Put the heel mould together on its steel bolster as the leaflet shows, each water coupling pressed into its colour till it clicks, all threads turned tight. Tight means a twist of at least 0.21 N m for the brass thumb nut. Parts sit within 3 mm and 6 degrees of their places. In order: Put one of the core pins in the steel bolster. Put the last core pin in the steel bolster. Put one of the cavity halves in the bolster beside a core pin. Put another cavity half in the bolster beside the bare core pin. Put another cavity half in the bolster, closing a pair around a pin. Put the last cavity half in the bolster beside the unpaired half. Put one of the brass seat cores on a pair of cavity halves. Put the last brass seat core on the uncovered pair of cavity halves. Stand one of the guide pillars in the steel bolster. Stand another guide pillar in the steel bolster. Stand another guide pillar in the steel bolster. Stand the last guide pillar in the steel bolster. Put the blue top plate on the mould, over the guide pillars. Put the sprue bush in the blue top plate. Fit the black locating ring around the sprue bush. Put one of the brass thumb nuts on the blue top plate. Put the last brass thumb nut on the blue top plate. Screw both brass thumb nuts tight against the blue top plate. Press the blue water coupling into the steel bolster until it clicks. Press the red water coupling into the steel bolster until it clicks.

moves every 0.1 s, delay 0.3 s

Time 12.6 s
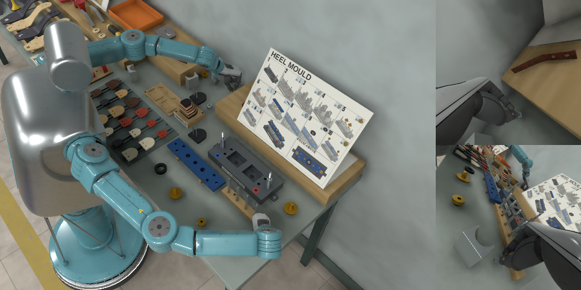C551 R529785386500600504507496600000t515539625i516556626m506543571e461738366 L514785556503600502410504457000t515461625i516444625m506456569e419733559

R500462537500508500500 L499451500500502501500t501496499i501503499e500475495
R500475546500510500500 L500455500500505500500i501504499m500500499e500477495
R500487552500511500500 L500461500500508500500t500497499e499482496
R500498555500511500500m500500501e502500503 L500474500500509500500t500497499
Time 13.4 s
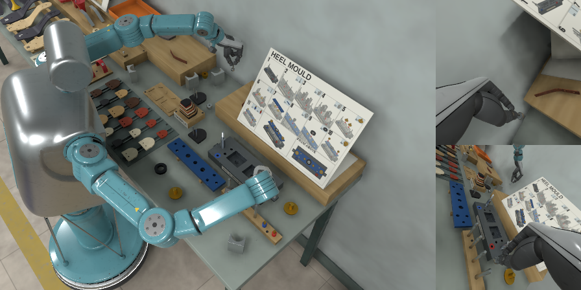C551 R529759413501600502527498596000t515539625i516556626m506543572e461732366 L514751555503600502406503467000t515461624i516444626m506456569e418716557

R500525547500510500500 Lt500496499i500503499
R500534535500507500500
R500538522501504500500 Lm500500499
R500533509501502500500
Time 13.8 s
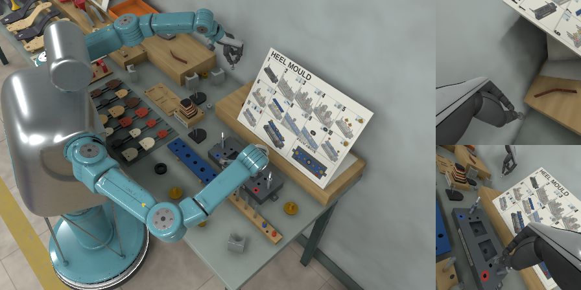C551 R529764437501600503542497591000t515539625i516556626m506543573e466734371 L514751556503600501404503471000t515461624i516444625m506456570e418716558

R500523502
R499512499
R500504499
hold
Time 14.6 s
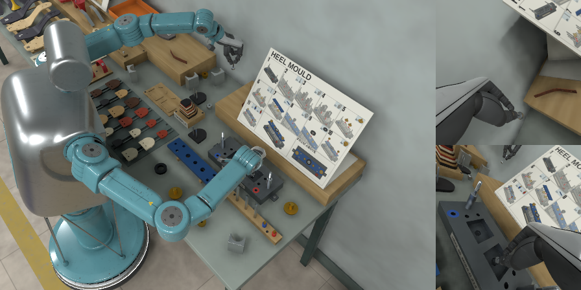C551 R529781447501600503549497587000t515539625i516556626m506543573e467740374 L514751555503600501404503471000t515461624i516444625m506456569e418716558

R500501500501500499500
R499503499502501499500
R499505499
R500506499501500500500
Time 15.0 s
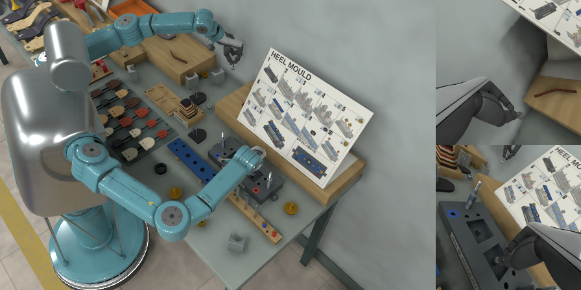C551 R529781447501600503549497587000t515539625i516556626m506543573e467740374 L514751555503600501404503471000t515461624i516444625m506456569e418716558

R500506500
R500505500
R500504500
hold
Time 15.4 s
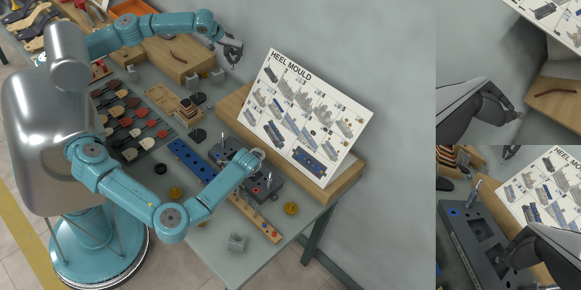C551 R529783447502600505549494587000t515539625i516556626m506543573e467741373 L514751555503600501404503471000t515461624i516444625m506456569e418716558

R500501501
hold
hold
hold
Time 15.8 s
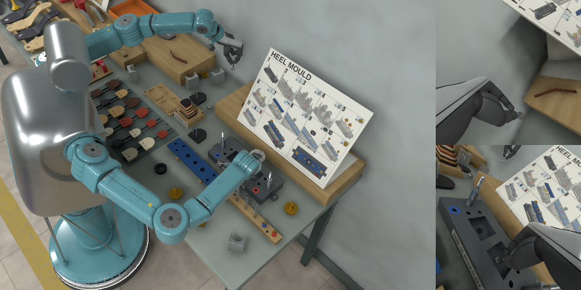C551 R529785447502600505549494587000t515539625i516556626m506543573e466741373 L514751555503600501404503471000t515461624i516444625m506456569e418716558

hold
Rt500501500i500499500
Rt501500500i500499500
R500499500t500499500i500501500
Rt500498500i500502500
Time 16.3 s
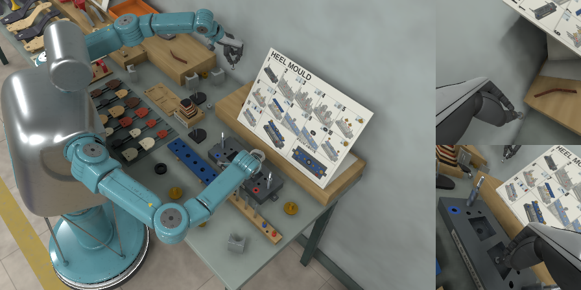C551 R529785447502600505549494587000t515539625i516556626m506543573e466741373 L514751555503600501404503471000t515461624i516444625m506456569e418716558

Rt500497500i500503500
Rt500497500i500503500
R500499499t500492499i499507499
R500497499t500494499i499505499m500500501
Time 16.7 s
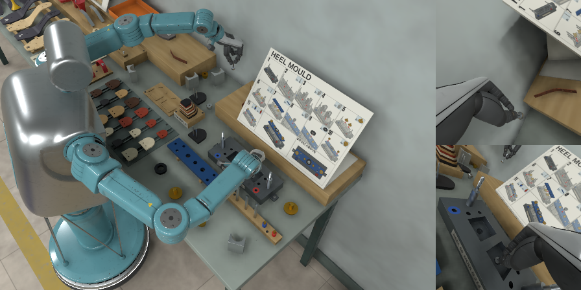C551 R529785447502600505549494587000t515538625i516557626m506543573e466741373 L514751555503600501404503471000t515461624i516444625m506456569e418716558

R500491500e501494500
R500486501i500501500
R500483500
R500480500
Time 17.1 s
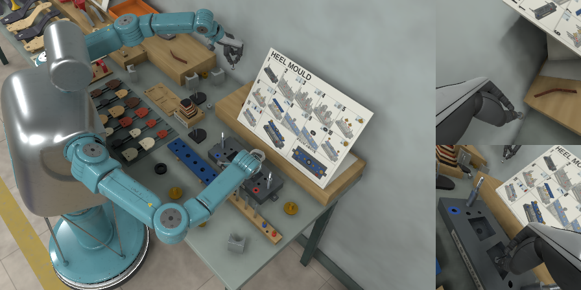C551 R529784447502600505549494587007t515532625i515563625m506543573e466741373 L514751555503600501404503471000t515461624i516444625m506456569e418716558

R500472500
R500466500
R500469500
R500476500
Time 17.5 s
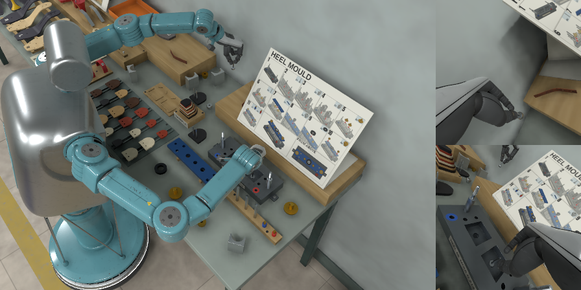C551 R529777447502600505549494587009t515530624i515563625m506543574e467738373 L514751555503600501404503471000t515461624i516444625m506456569e418716558

R500487500
hold
hold
hold
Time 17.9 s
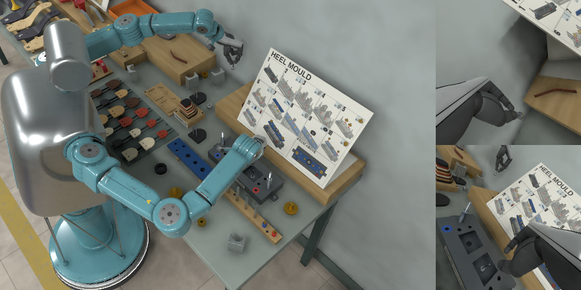C551 R529765447502600505549494587009t515530624i515563625m506543574e468735374 L514751555503600501404503471000t515461624i516444625m506456569e418716558

B499503505
R500500500 B497513518
B494527536
B492538551
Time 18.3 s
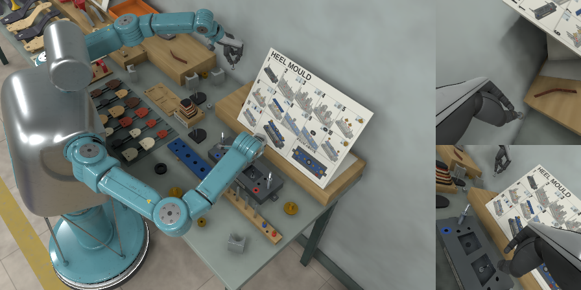C551 R529764447502600506549494587009t515530624i515563625m506543574e468735375 L514751556503600501404503471000t515461624i516444625m506456569e418716558

B490542558
B490541556
B492534547
B495522531
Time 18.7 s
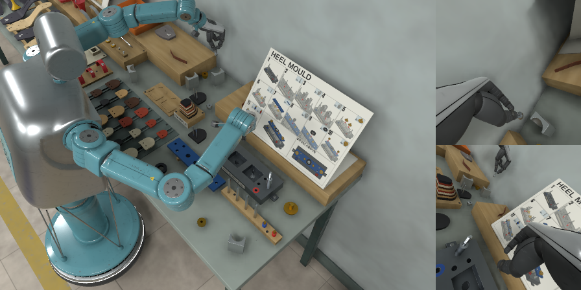C551 R521764478501600506538494592009t515530624i515563625m506543574e469735394 L493751584503600502409503459000t515461624i516444625m506456569e401716572

hold
hold
hold
hold
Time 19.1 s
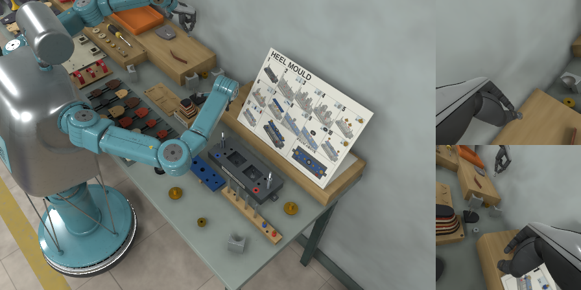C551 R508763509501600505527495596009t515530624i515563625m506543574e467735423 L467751611503600502414504448000t515461624i516444625m506456569e374716589

hold
hold
hold
hold
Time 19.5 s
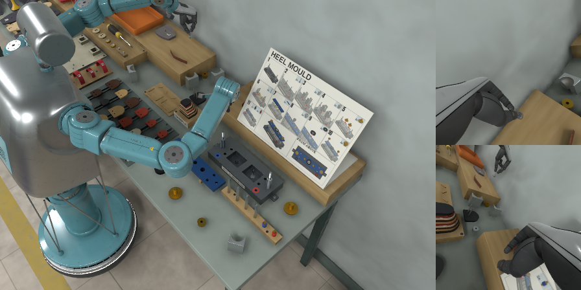C551 R509763507501600506527494596009t515530624i515563625m506543574e467735422 L469751609503600502414503449000t515461624i516444625m506456569e375716588

hold
Rt500499501i500503501m500500502
Rt500489503i500514503m499500513
Rt500474502i503528502m498516536
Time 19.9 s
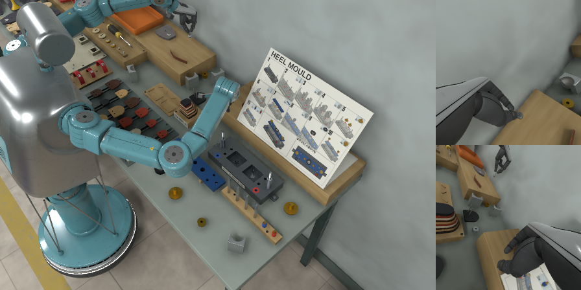C551 R509764507501600506527494596009t515530624i515563625m506543574e467735423 L469751609503600502414503449000t515461624i516444625m506456569e375716588

Rt500464499i506532500m497544547
Rt501468496i506528496m499556537
Ri506517496m502548515
Rm503527502
Rt500497499m502511499
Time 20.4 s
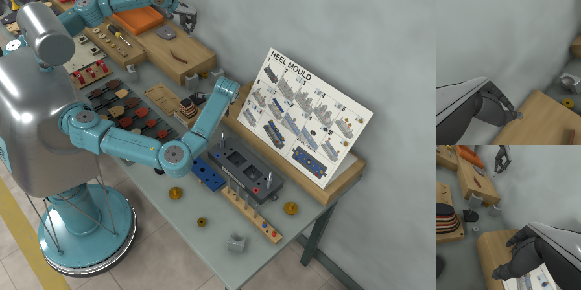C551 R509764507501600506527494596051t515507627i518589628m504557610e467735423 L469751609503600502414503449000t515461624i516444625m506456569e375716589

hold
hold
hold
hold
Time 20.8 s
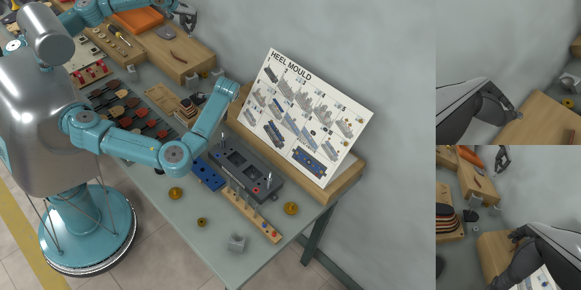C551 R509764507501600506527494596096t516488623i524606624m506605626e467735423 L469751609503600502414503449000t515461624i516444625m506456569e375716589

hold
R499492506500502500500t500509502i500491502m500496500
R498486514500504500500t500515502i500485502m500490500
R495490530499509500500t500514501i500486501m500488500
R493499544498513500500t500504500i500496500m500488500
R491505551499515500500t500502500i500498500m500495500
R491507552499516500500i500501500m500501500
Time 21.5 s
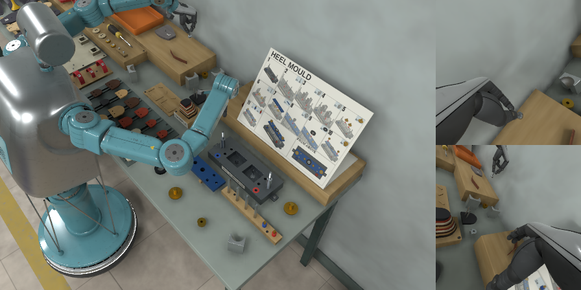C551 R509761510501600506530494595090t515495625i524598626m506602625e468734425 L469751609503600502414503449000t515461624i516444625m506456569e375716588

R491508552499516500500t500505500i500498500m500501500
R492508552499515500500t500501500i500500499m500498500
R492509552499515500500i500501500m500498500e497496551
R491508551499516500500t500502500i500499500m500497500
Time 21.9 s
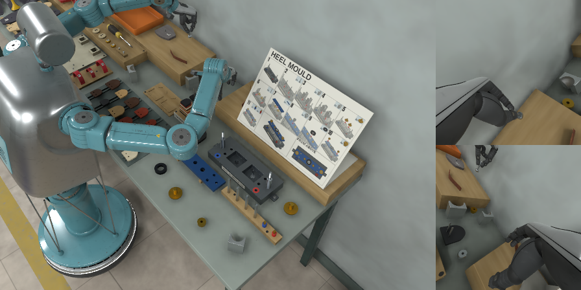C551 R506762530501600503549497587076t516502625i524592626m506593625e471734441 L469751609503600502414503449000t515461624i516444625m506456569e375716589

R491508552499516499500t499500500m500499500
R492509552500515500500t500503500i500497500m500498500
R492512549500514500500t500499500i500499500m500499500
R493515543499513500500
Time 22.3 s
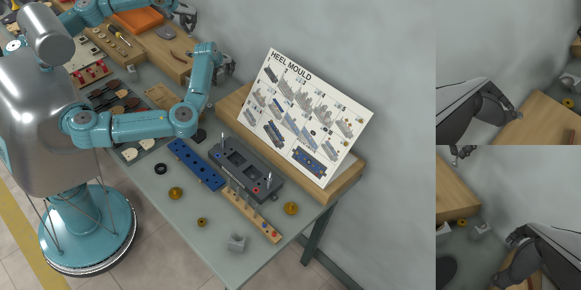C551 R502765552500600501567499574073t515503625i524592626m506591625e471733463 L469751609503600502414503449000t515461624i516444625m506456569e375716589

R495517529499509500500i500501500
R498517515500505499500
R500511504
hold
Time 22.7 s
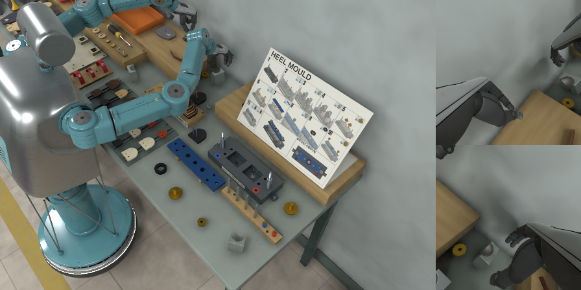C551 R499770572500600500581500558071t515504625i524589626m506590625e461732488 L469751609503600502414503449000t515461624i516444625m506456569e375716589

R500501500
hold
hold
hold
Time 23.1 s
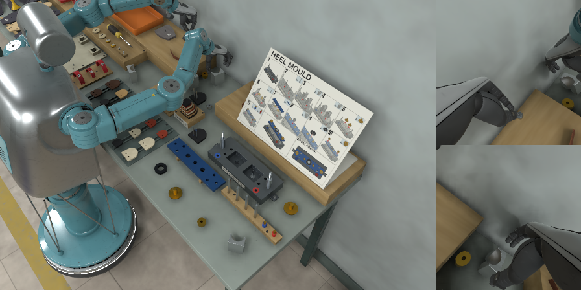C551 R499774576500600500584500554072t515504625i524590626m506590625e458734492 L469751609503600502414503449000t515461624i516444625m506456569e375716589

hold
R501505500t500503500i500496500m500495500
R501510501
R500513501500500501500i500496500m500495500
R500513500t500503500i500496500m500495500
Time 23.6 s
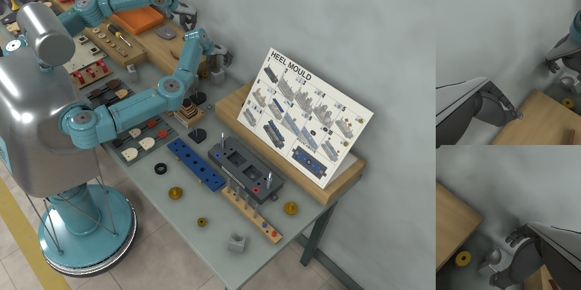C551 R499774576500600500584500555071t515504625i524590626m506590625e458734492 L469751609503600502414503449000t515461624i516444625m506456569e375716589

R500513500i500496500m500495500
R500512500t500503500i500495500m500495500
R500509500t500503500i500495500m500495500
R500506500t500503500i500495500m500495500
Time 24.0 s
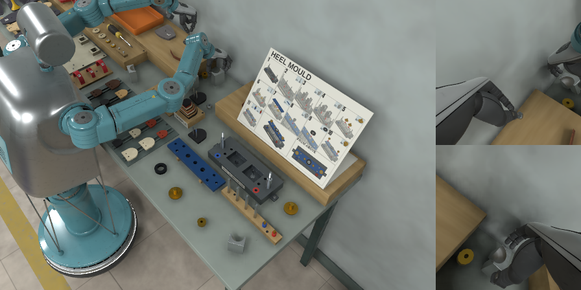C551 R499780576499600500584501555062t515507625i524585626m506583625e458736493 L469751609503600502414503449000t515461624i516444625m506456569e375716589

Rt500503500i500495500m500495500
Rt500503500i500495500m500500499
Rt500504500i500495500m500501500
Rt500504500i500494500
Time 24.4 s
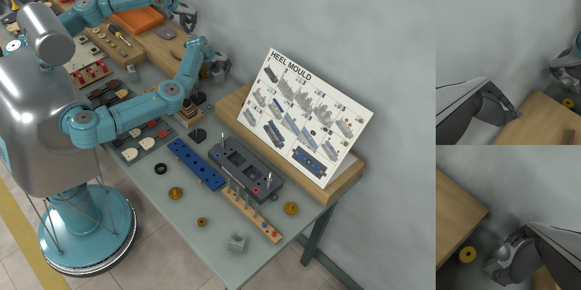C551 R499783576499600500584500554053t515510625i524579626m506578626e458738492 L469751609503600502414503449000t515461624i516444625m506456569e375716589

Rt500500499i500499500
Rt500509499i499495499m500495499
Rt501520497i499491498m500490498
Rt502527495i499486497m500487496
